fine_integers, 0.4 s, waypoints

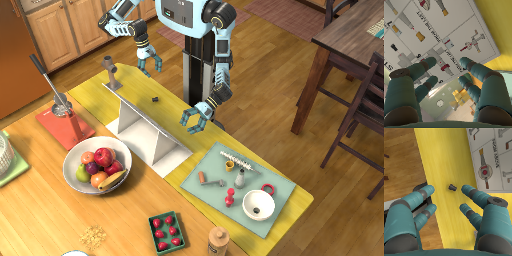R 358 37 195, 6 36 -93, 94 -34 -7, 42, tips 19 -29 131, 19 29 131, -19 29 131, -19 -29 132. L 488 349 130, 87 -24 -42, -19 63 -75, 36, tips 19 26 131, 19 -26 131, -19 -26 131, -19 27 131. Base. Camera 1296 966 1360, -51 -37 -77, -60 80 1
35761,3693,19487,-23446,-16187,-3768,4219,1878,-2906,13113,1857,2932,13146,-1857,2876,13110,-1857,-2883,13150,48847,34905,12973,-7336,19671,-7828,3584,1859,2581,13141,1857,-2622,13091,-1857,-2571,13091,-1857,2657,13113,0,0,0

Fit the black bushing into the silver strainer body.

35106,4793,15282,-20197,-22332,-2777,4221,1881,-2911,13110,1857,2942,13139,-1857,2878,13155,-1857,-2950,13168,47505,43863,10403,-12765,20658,-5188,3580,1859,2564,13137,1857,-2638,13090,-1857,-2649,13122,-1857,2668,13112,-13,-9,-6
